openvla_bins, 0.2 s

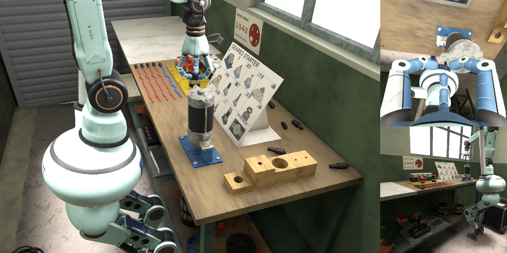R 18 -169 1087, 0 84 55, -7 55 -83, 24, tips 0 -20 133, 17 10 133, -17 10 133. Base. Camera 1509, 0 -84 -55

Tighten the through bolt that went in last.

120 101 106 128 128 128 105 128 122 132 133 131 134 123 131 134 128 128 128
